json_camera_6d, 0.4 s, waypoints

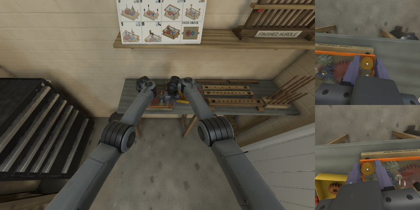R 96 -8 783, 0 56 83, -99 9 -6, 35. L -82 -11 783, 0 56 83, -99 -10 7, 35. Base. Head 0 56. Camera 708, 0 -56 -83
{"right": {"position": [0.096, -0.008, 0.783], "rotation": [0.106, 0.825, -0.555, -0.994, 0.088, -0.059], "gripper": 0.035}, "left": {"position": [-0.082, -0.011, 0.783], "rotation": [-0.123, 0.824, -0.554, -0.992, -0.100, 0.073], "gripper": 0.035}, "base": [0.000, 0.000, 0.000], "head": [-0.002, 0.978]}

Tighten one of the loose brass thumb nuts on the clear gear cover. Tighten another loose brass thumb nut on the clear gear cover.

{"right": {"position": [0.096, -0.011, 0.783], "rotation": [0.314, 0.788, -0.529, -0.949, 0.260, -0.175], "gripper": 0.015}, "left": {"position": [-0.082, -0.011, 0.782], "rotation": [0.093, 0.826, -0.556, -0.996, 0.080, -0.048], "gripper": 0.015}, "base": [0.000, 0.000, 0.000], "head": [-0.002, 0.978]}
